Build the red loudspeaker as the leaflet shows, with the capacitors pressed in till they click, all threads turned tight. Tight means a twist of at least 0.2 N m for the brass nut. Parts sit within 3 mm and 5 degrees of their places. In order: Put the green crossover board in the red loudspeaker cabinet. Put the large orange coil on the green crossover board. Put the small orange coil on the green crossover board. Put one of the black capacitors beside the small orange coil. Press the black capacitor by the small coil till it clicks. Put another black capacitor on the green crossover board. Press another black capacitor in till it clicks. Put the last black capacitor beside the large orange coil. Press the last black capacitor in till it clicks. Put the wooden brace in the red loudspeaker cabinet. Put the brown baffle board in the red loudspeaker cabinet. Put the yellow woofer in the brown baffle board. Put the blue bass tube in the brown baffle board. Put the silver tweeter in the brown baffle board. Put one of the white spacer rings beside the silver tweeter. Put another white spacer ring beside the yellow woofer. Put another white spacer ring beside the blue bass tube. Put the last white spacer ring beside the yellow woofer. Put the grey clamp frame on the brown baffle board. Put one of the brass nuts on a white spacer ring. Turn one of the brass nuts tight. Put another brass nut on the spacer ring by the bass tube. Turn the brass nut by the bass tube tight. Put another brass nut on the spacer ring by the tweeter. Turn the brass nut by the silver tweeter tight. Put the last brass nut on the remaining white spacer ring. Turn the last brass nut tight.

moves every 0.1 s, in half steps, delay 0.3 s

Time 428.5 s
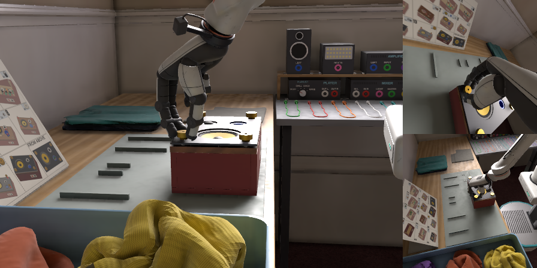C513 R492549488501600501417501555020t520546675i534588677m509588676r486561580l468559572e597414476

R502496501499500502500
Rm500499501
Rt501498501i500502501m500503502r500499503l501499503
R500498500t503515496i498493498m500494498r500497512l502496511
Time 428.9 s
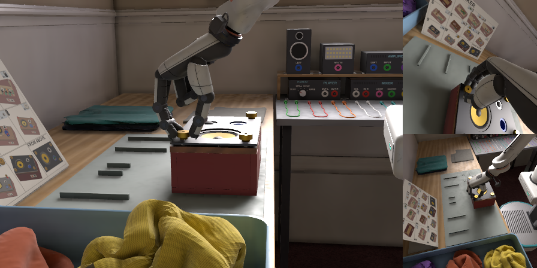C513 R492549488500600500410500544020t520547675i534588677m509588676r486561580l468559572e599413477

R500500500500504500500t505533487i497483494m499485493r500498508l502497507
R500500500500506500500t506546479i496476491m499478490r500500501l501500501
Rm499481491l501501497
R500498500500506500500r500501496l501501497
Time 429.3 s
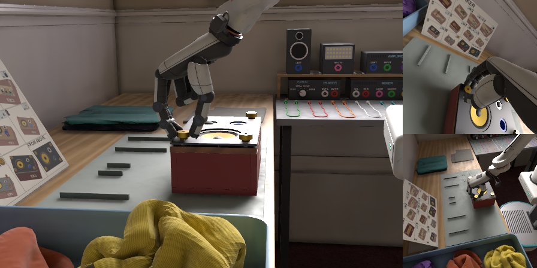C513 R492549488500600500410500544017t521548675i533587677m509587677r486558587l470556579e599413477

R500498500500512500500t506542480m500483492r500501496l500501497
R499498502500534500500t506538482i497479492m500485493l500501497
R499498502500566500500t506534485i497481493m500487494r499501496l500501497
R497500500502588501500t505530488i497484495m500489496r499501497l500501497
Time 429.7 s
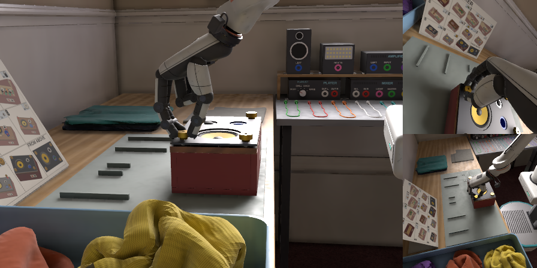C513 R493549488500600500413500549013t520551675i533586677m508585675r486559585l470557577e599413477

R497500500503596500500t505527490i497486496m500491497
R499500502501600498500t505524491i497488496m500492497r500501498l500501499
R499500502500604497500t505522492i497489496m500493497
R500500503500606497500t504520493i498490496m500494497
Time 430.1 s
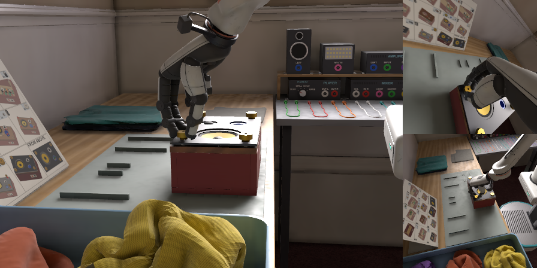C513 R492549487499600500457499590014t520550675i534586678m508585676r486560580l469559573e589417472

R500500503500606497500t504519494m500494498
R500500503498606499500t504522492i498489496
R502500504498606499500t505525491i497488496m500492497
R502500504498606499500t505527490i497487495m500491496
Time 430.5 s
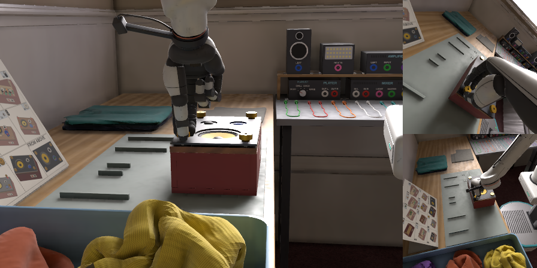C513 R492550487499600500524500597014t520550675i534586677m508585676r486561579l469559572e571427468

R502500504498606499500t505529489i497484495m500489496
R504500505497606498500
R504500505496606499500
R505500504497606500500t506528490i497486495m500490496
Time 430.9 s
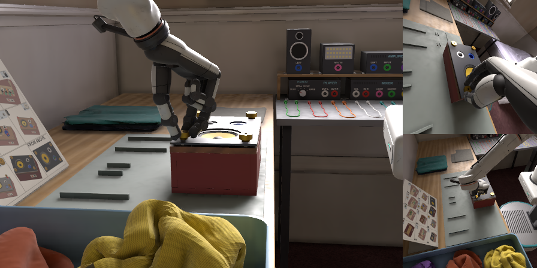C513 R491550488499600501587501550014t520550675i534586677m508585676r486561579l469559572e557440474

R505500504497606500500t506526491i497487495m500491496
R505500504497592500500t506524492i497488496m500492497
R506500502496554502500t505522492i497489496m500493497
Rt505521493m500494498
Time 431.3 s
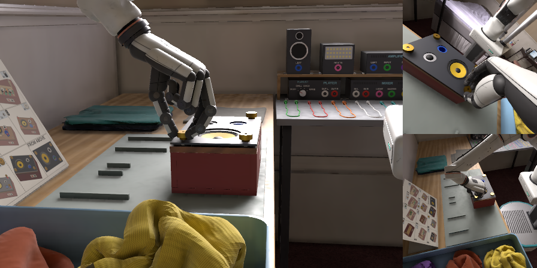C513 R491550488500600501596501473014t520550675i534585678m509585676r486561579l469559572e553444485

R504500501497502500500t505520493
hold
Rt505521493i498490497
R502498501500500500500
